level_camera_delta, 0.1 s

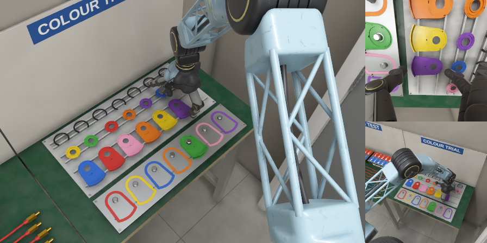R 47 912 729, -1 100 1, -69 -2 72, 93, tips 0 -59 176, 30 122 159, 0 57 178, -30 122 159. Camera 951, 5 81 58, 100 -6 0

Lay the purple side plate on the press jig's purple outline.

R500501500500500500501t500499500i500504496m500500500r500504497
